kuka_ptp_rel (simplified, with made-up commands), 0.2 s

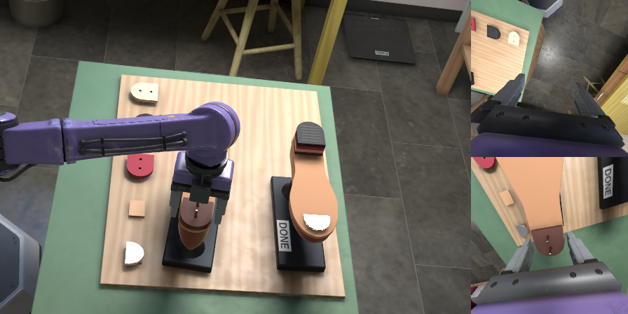R joints 144 46 32 67 89 112 -109, 550 -451 164, 0 0 -100, 97 -26 0, 67. L joints 144 1 22 32 46 -149 73, 556 188 354, 0 0 -100, 0 100 0, 94. Torso joints 653. Base. Camera 324 -1273 1250, 21 64 -74, 98 -16 14

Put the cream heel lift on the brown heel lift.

R: PTP_REL {A1 0.60, A2 -0.56, A3 -0.20, A4 -0.61, A5 -0.05, A6 1.13, A7 -0.60}
L: PTP_REL {A1 0.08, A2 0.04, A3 -0.01, A4 0.14, A5 -0.09, A6 0.12, A7 -0.10}
